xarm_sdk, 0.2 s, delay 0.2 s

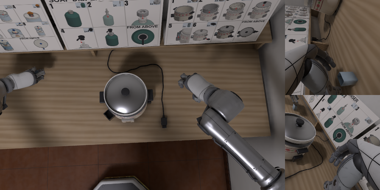R 670 -369 1074, 5 -1 -100, 84 54 4, 48, tips 13 19 134, 25 83 135, 7 83 135, -11 43 71. L 832 314 882, 58 8 -81, -14 99 0, 51, tips 13 -17 134, 25 -84 135, 7 -85 135, -11 -44 71. Base. Camera 467 -174 2018, 21 -2 -98, -6 -100 0
right.set_servo_cartesian([670.3, -368.7, 1074.0, 177.9, 2.3, 122.7])
right.set_gripper_position(394)
right.move_thumb(13.3, 18.6, 133.9)
right.move_index(25.5, 82.9, 134.9)
right.move_middle(7.1, 83.0, 134.9)
right.move_ring(-10.7, 43.2, 71.4)
left.set_servo_cartesian([832.0, 314.1, 882.5, -179.7, 36.0, -171.5])
left.set_gripper_position(421)
left.move_thumb(13.1, -17.1, 134.0)
left.move_index(25.2, -84.5, 135.4)
left.move_middle(6.6, -84.8, 135.1)
left.move_ring(-10.6, -43.6, 71.1)
base.move(0.0, 0.0, 0.0)

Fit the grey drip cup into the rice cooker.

right.set_servo_cartesian([670.5, -368.7, 1073.9, 177.9, 2.3, 122.7])
right.set_gripper_position(397)
right.move_thumb(13.2, 18.8, 133.9)
right.move_index(25.7, 82.6, 134.7)
right.move_middle(7.1, 83.7, 134.6)
right.move_ring(-10.8, 43.2, 71.5)
left.set_servo_cartesian([842.7, 315.3, 851.4, -180.4, 36.0, -171.1])
left.set_gripper_position(422)
left.move_thumb(12.7, -17.0, 133.9)
left.move_index(25.2, -84.5, 135.3)
left.move_ring(-10.6, -43.6, 70.8)
base.move(-0.1, 0.0, 0.0)
